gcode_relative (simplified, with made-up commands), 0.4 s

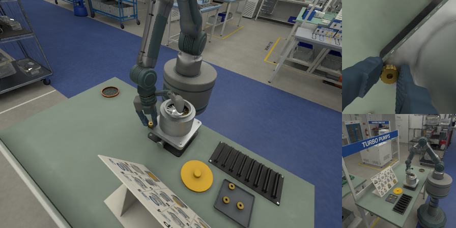R 425 176 97, -12 12 -99, -67 72 17, 25. Base. Camera 740 572 647, -53 -49 -69, -74 66 10

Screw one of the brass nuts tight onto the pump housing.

G91 G1 X1.1 Y4.0 Z-0.5 A-0.2 B-0.2 C-15.9 S0.0
